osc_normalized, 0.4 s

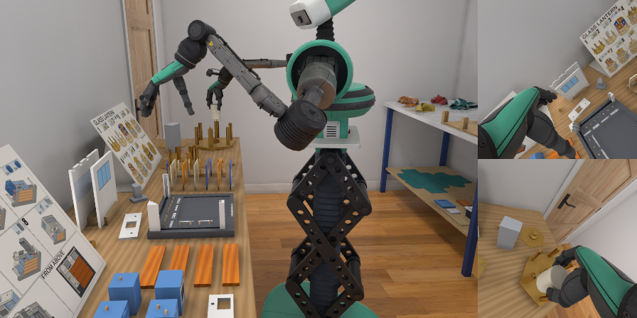R 513 -349 214, 0 0 -100, 80 -61 0, 41, tips 15 19 124, 24 73 125, 6 75 125, -9 38 59, -21 39 53. L 398 447 337, -1 0 -100, -99 -14 1, 96, tips 15 12 123, 21 -106 124, 4 -106 125, -13 -107 122, -28 -104 102. Base. Camera -20 1393 513, 23 -93 -30, -97 -23 -2

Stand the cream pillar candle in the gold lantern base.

[0.198, -0.453, -0.039, 0.007, 0.002, -0.346, 0.46, 0.000, 0.000, 0.000, 0.000, 0.000, 0.000, 0.000, 0.000, 0.000, 0.000, 0.000, 0.000, 0.000, 0.000, 0.000, 0.000, 0.000, 0.000, 0.000, 0.000, 0.000, -1.00, 0.000, 0.000, 0.000, 0.000, 0.000, 0.000, 0.000, 0.000, 0.000, 0.000, 0.000, 0.000, 0.000, 0.000, 0.000, 0.000, 0.000, 0.000]
